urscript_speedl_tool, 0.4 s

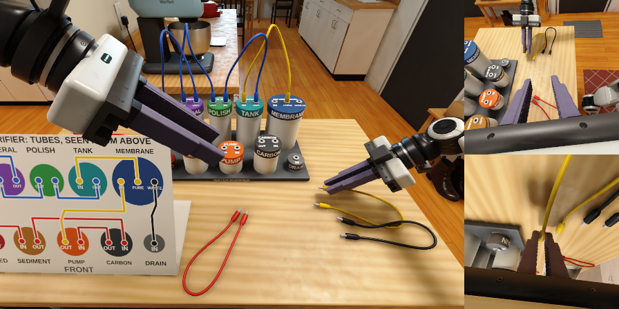R 267 461 367, -68 73 7, -10 1 -100, 13. L -31 197 232, 70 70 14, 19 0 -98, 37. Base. Head 0 43. Camera 509, 0 68 73, 100 0 0

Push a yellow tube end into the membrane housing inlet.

speedl(in_tool([-0.149, 0.009, -0.177, -0.52, 0.42, -0.69]), a=5) # right
rq_move(255) # right
speedl(in_tool([0.010, -0.032, 0.007, -0.19, 0.00, 0.18]), a=5) # left
rq_move(143) # left
set_base([0.000, 0.000, 0.000])
set_head([0.00, 0.00])
